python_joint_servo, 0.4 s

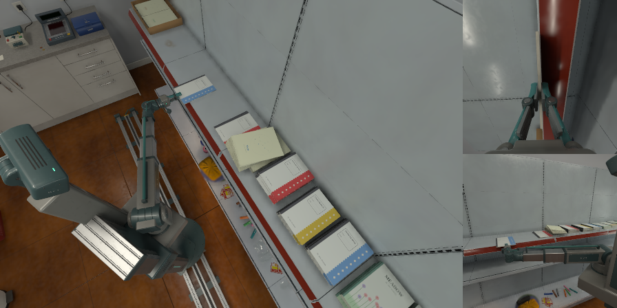R joints -44 89 129 129 -89 -69 1, 770 407 3, 91 -42 -2, -2 1 -100, 4. Torso joints 679. Base. Camera 93 -460 1115, 39 25 -89, 55 -83 1
arm.servo_j([-0.775, 1.555, 0.129, 0.129, -1.556, -1.204, 0.012])
arm.gripper.move(0.004)
torso.move(0.679)
base.move(0.000, 0.000, 0.000)

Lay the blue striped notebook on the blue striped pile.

arm.servo_j([-0.755, 1.640, 0.125, 0.125, -1.489, -1.212, -0.093])
arm.gripper.move(0.000)
